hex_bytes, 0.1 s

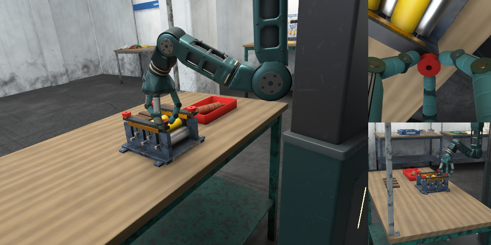R -89 276 743, 0 100 0, 79 0 -61, 30, tips 0 -24 152, 20 12 152, -20 11 152. Base. Camera 411, -3 36 93, 100 9 0

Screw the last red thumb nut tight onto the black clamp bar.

800800800800800800EF38008AE79A73179675B8C0793759800800800
